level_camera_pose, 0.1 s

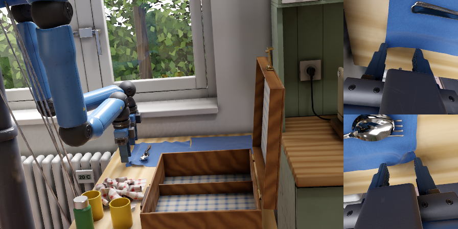R -239 627 1602, 1 100 0, -7 0 -100, 48. L -228 628 1791, -1 100 0, -11 0 -99, 48. Base. Camera 659, -3 28 96, 100 10 0
R440657650501600500493500400048 L443657698499600500489500401048 B500500500

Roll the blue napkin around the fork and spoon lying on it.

R440660650501600500490500401048 L444660698499600500489500401048
